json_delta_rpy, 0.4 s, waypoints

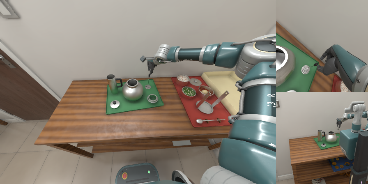R 684 -166 955, 9 0 -100, 99 10 9, 13, tips 15 27 125, 15 66 125, 6 44 74, -10 40 66, -22 39 60. Camera 132 -13 1363, 66 -8 -75, -12 -99 0

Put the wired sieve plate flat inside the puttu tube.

{"arm": {"position": {"x": -0.1, "y": 1.6, "z": -30.4}, "thumb": {"thumb_x": 0.0, "thumb_y": -0.1, "thumb_z": 0.0}, "index": {"index_x": -0.3, "index_y": 0.5, "index_z": 0.0}, "middle": {"middle_x": -0.1, "middle_y": -0.1, "middle_z": -0.4}, "ring": {"ring_x": 0.0, "ring_y": 0.0, "ring_z": 0.1}, "little": {"little_x": 0.2, "little_y": 0.0, "little_z": 0.1}}}
